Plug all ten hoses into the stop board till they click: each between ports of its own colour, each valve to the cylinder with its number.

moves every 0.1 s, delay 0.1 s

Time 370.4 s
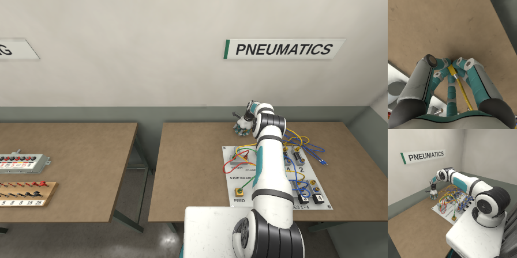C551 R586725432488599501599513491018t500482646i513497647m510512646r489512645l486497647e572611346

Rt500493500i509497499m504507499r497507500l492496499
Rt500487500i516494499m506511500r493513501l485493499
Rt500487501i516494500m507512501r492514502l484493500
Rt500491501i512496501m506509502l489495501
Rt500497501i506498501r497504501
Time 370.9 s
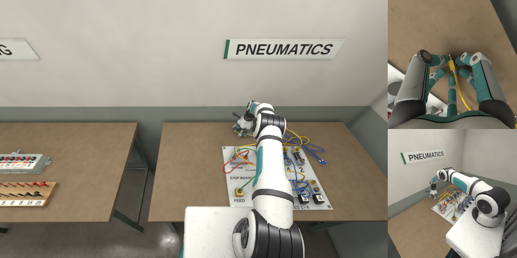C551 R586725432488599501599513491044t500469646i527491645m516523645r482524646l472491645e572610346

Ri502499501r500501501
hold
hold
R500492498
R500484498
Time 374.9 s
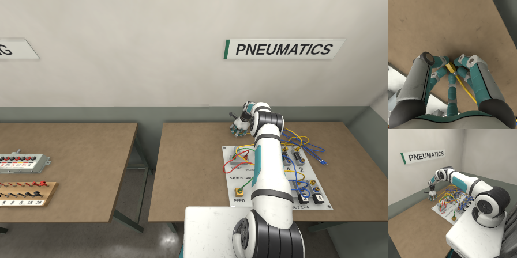C551 R581726431488599501599512489026t500476647i518494647m511515647r489516647l481494646e569608347

Ri494502499m497496500r503496500l505502500
Ri494502499m499500500r499500500l505502500
Ri494502500m500501500r499501500l505502500
Rt500502500i497501499m498497499r502497499l502501499
Rt500505498i493502495m495493496r506493496l506502496
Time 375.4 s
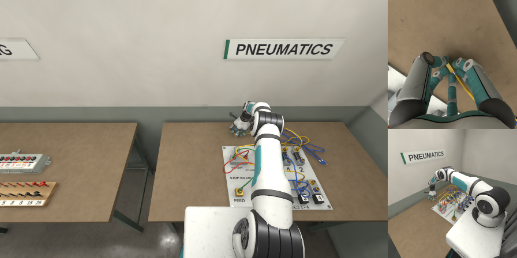C550 R581726431488599501599512489024t500476647i512497648m510513647r489515647l485496648e569608347

Rt500508496i489503492m492489493r509489493l511503493
Rt500509496i487504492m492489493r509489493l513504493
R500497498l512503493
R500494498m492490493r508489493
R500492499
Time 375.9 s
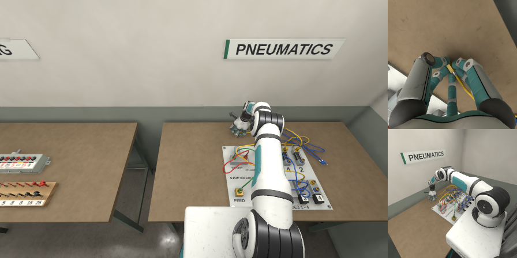C551 R581725431488599501599512489019t500478646i512496647m509511646r490512646l486496646e569608346

R500491499l512504493
R500491499
R500491499
hold
hold
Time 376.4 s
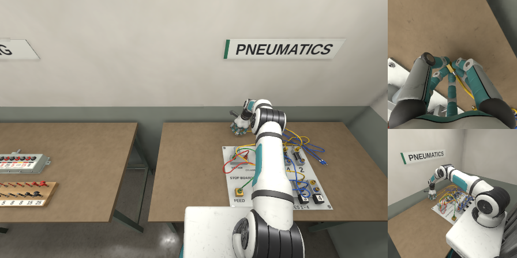C551 R581721431488599501599512489019t500477646i512496647m509511646r490512646l486496646e569604346

hold
hold
R501497499t500515492i479507485m486482486r514482486l521507486
R501496499t500523486i468510474m480473475r521473475l531510475
R500495499t500526483i465511468m478471470r523470470l535511470
R500494499t500521486i465513468m478472470l534512470
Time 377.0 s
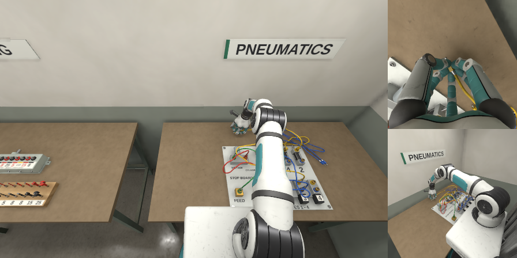C551 R581721431488599501599512489012t500483644i510495646m508508645r491509645l487495646e569604346

R500491499
R500488499
R500485499
R500484498
R500485499
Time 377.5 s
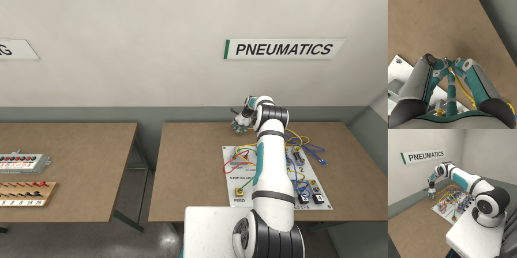C551 R581715431488599501599512489011t500483644i510495646m508508645r491509645l488495646e569600345

R500489499
R500493499
hold
hold
hold
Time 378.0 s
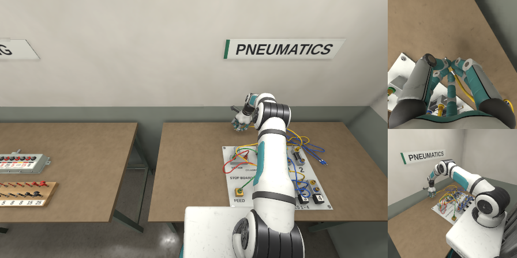C551 R581711431488599501599512489011t500483644i510495646m508508645r491509645l488495646e569596345

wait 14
Rt500516490i471511477m482478479r519478479l528511478
Rt500511494i478509484m486484486r515484486l521508485
Rt500507497i484507490m489489491r511488491l516506491
Rt500504498i487506492m491492493r509491493l512505493
Rt500502499i490505494m493493495r508493495l510504495
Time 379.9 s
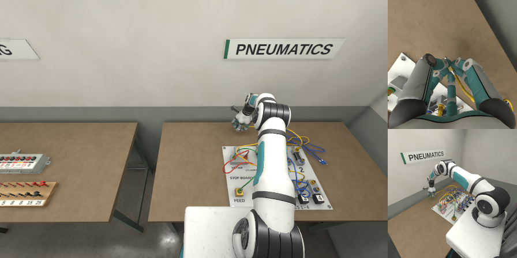C551 R581711431488599501599512489012t500482644i510495646m508508646r490509646l487495646e569596345

Rt500504498i488506493m492492494r509492494l512505493
Rt500512493i477509483m485482485r516482485l523509484
Rt500521486i466513470m478473472r522473472l534512471
Rt500523485i464513467m477472469r523471469l535513469
hold
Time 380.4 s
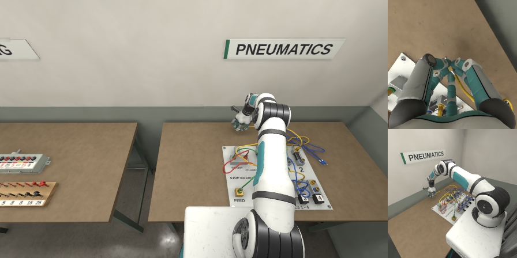C551 R581711431488599501599512489012t500482645i510495646m508507645r491509646l488495646e569596345

hold
hold
R504490498t500527480i461515460m475469462r526469462l539514462
R509480498t500532474i456516449m472465451r529464451l544516451
R515468497t500533472i456517446m472464449r529464449l545516448
R519459495i456517446
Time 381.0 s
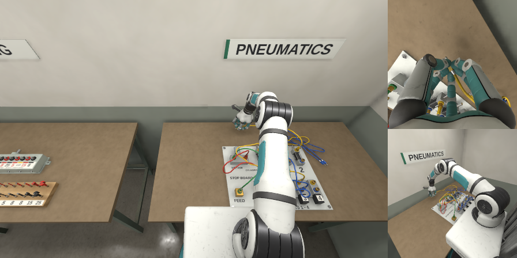C551 R583707431488599501599512489011t500483645i509495646m508507645r491508645l488495646e570593344

R523453494501497501500m472464449
R526454492503493501500
R530457489505489502500
R533461486506484502500
R538466483507481502500
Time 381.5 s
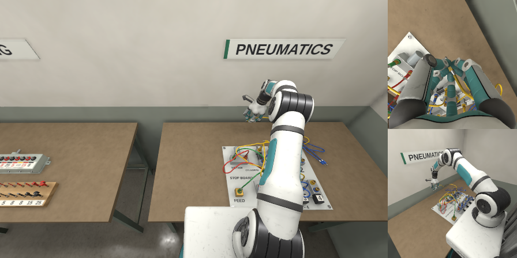C551 R596684428486599505599514500011t500483645i509495646m508507645r491508645l488495646e575578337

R540471481508479502500
R542476478510477502500
R543479476511476502500
R544480475512474501500
R543481474513473500500
